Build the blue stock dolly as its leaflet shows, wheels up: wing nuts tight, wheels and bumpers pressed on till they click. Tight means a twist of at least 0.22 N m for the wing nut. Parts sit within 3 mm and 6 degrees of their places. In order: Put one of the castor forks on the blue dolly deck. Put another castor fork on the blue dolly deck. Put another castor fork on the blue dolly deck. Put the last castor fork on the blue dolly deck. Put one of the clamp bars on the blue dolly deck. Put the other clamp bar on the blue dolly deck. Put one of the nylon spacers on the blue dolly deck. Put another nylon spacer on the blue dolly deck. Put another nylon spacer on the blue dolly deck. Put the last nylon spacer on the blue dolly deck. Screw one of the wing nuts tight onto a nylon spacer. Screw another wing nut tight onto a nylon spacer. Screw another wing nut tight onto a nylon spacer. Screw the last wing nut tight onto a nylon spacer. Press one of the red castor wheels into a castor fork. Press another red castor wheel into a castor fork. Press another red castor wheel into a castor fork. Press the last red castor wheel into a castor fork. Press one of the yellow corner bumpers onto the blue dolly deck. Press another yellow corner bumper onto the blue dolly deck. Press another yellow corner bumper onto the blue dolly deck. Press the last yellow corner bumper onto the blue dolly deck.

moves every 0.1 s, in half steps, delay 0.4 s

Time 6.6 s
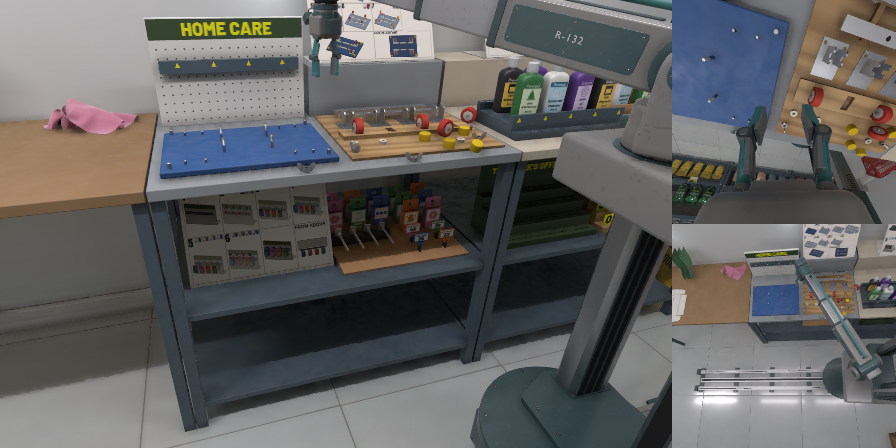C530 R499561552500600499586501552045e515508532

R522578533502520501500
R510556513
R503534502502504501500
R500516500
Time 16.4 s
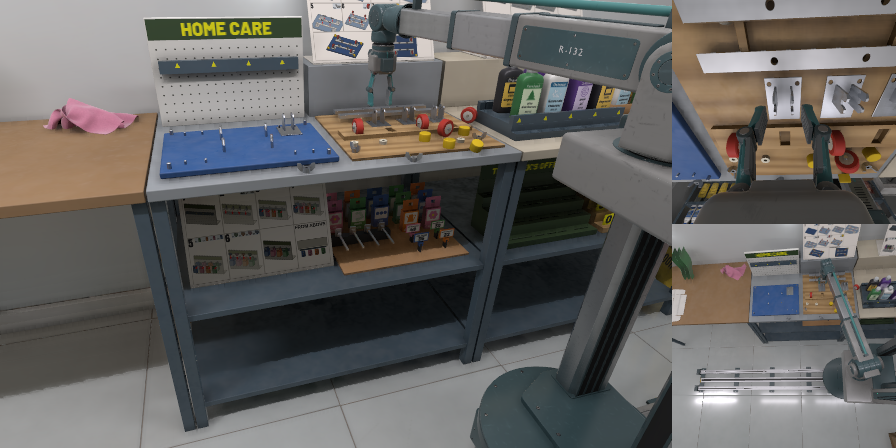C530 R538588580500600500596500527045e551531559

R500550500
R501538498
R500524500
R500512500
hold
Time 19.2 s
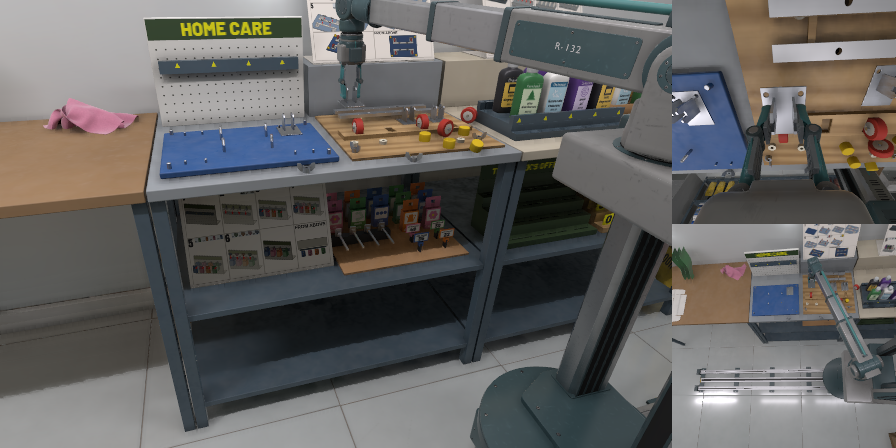C530 R512580571500600500596500527028e530524553

R335498444
R335500444
R334500443
R334498443
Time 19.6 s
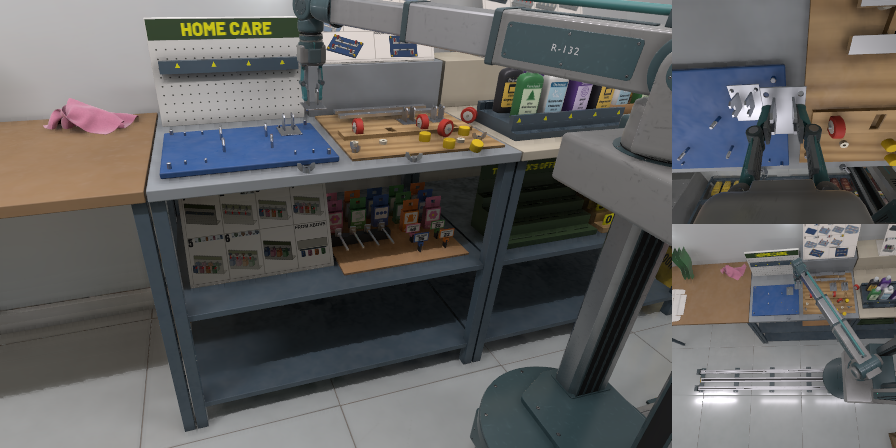C530 R484579562500600500596500527028e505524545

R334498443
R336498443
R336502443
R338508444500498500500
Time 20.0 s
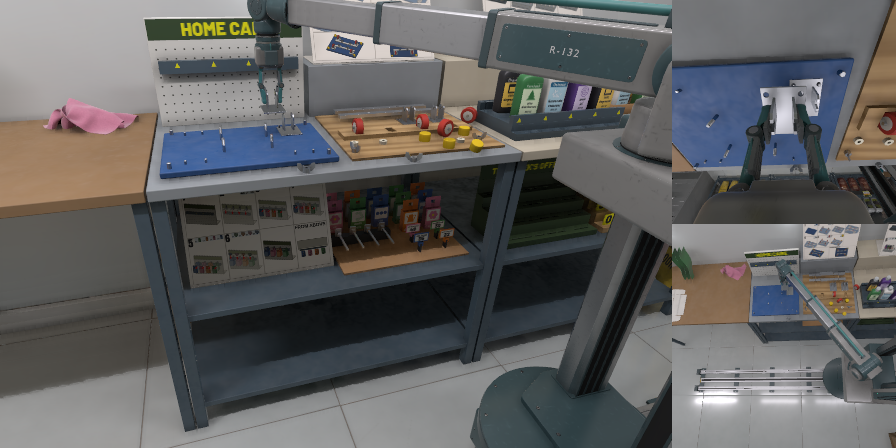C530 R457580552500600500596500527028e480524538

R350524448
R372542456
R414552470
R454552484
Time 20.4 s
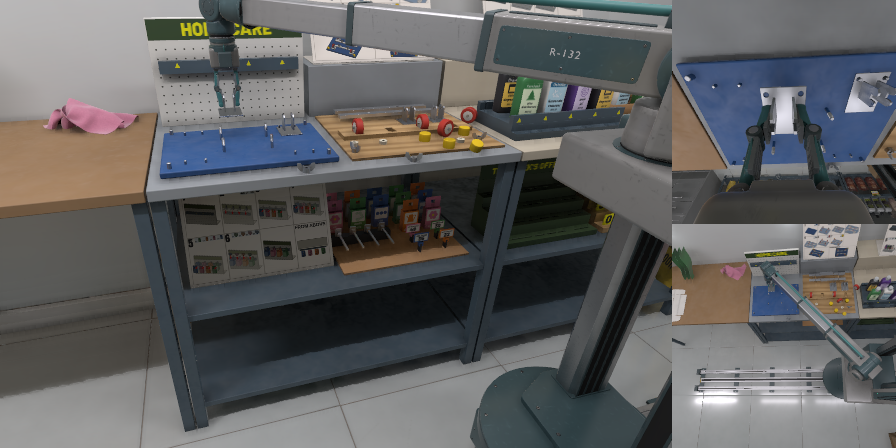C530 R429580543500600500596500527028e454524530

R484538495
R497522498
R500510500
hold
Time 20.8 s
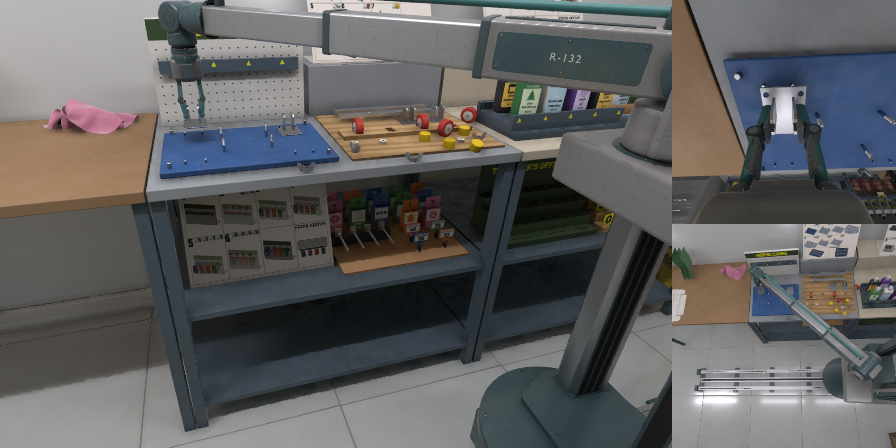C530 R409587536501600500596499528028e432529524

hold
hold
hold
R500504500
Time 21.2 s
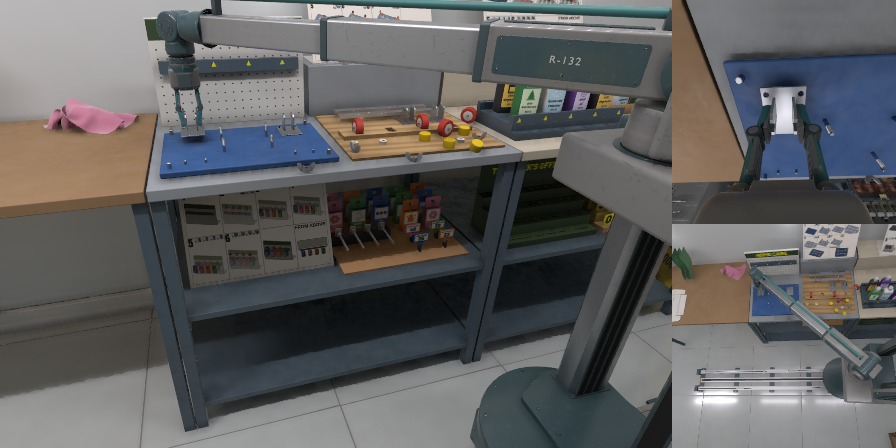C530 R408591535500600500596500528028e430534523

R500508500
R500512500
R500512500
R501514498
R501514498
R500514500
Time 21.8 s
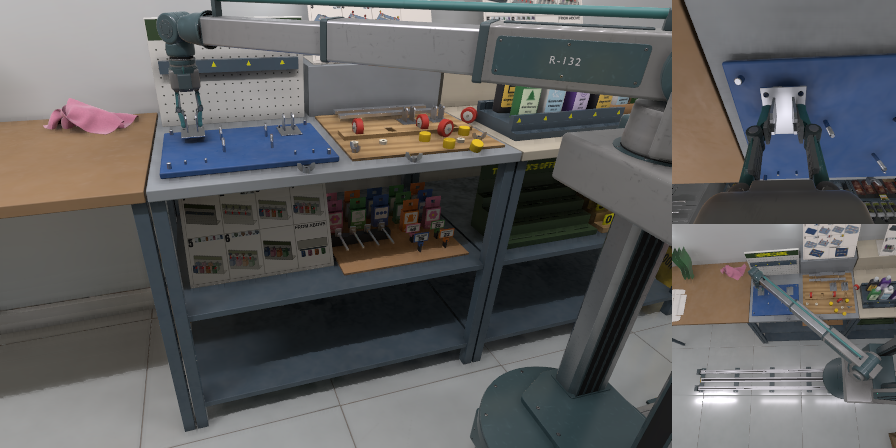C530 R408592535500600500596500528028e430534524

R500512500
hold
hold
R500504500500500500515
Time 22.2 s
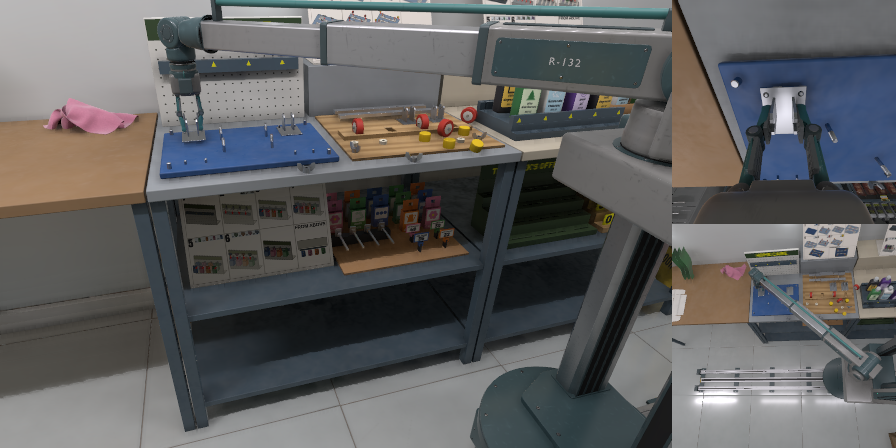C530 R408594535500600500596500528028e430537523

hold
hold
hold
hold
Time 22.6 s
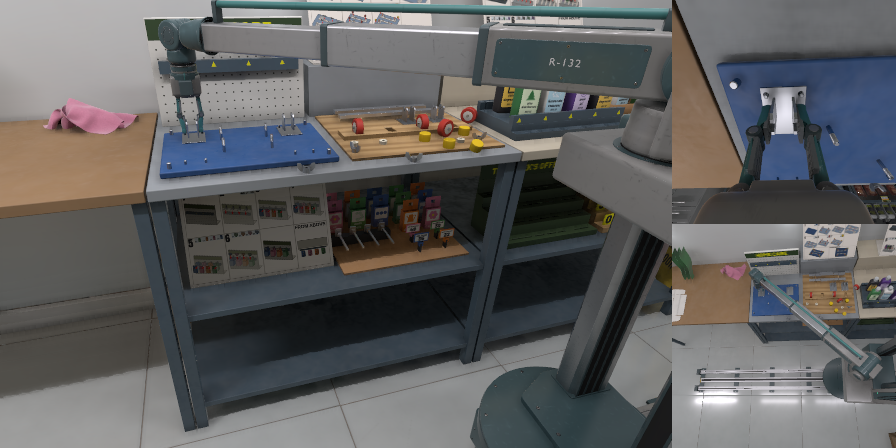C530 R408595535500600500596500528028e430538524

hold
hold
hold
R502474501
